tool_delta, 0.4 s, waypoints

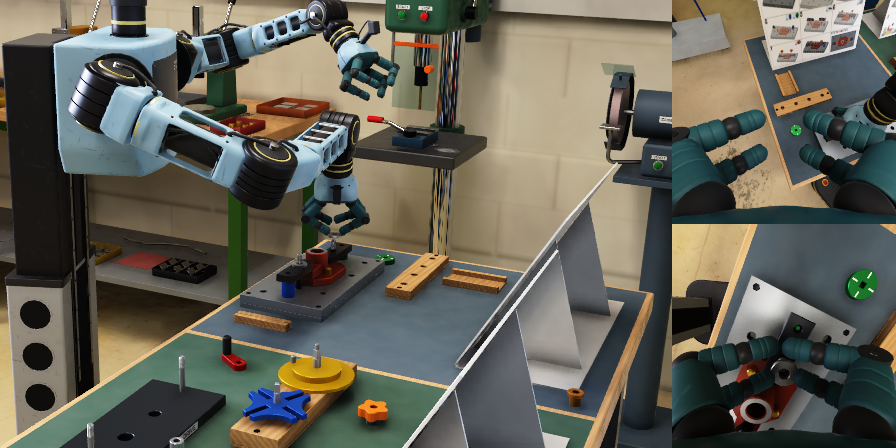R 13 573 1837, -1 98 21, 100 0 4, 2, tips 19 -11 106, 19 7 103, -19 16 108, -19 -16 108. L 104 323 1990, 53 67 -52, -69 0 -72, 29, tips 19 23 109, 19 -23 109, -19 -23 109, -19 22 109. Base. Camera 655, 1 29 96, 100 -3 0

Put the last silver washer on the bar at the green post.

R499499506499500500501t500502497i500500500m500488492r500511492 L500500500500500500499t500499500i500500500m500500500r500500500
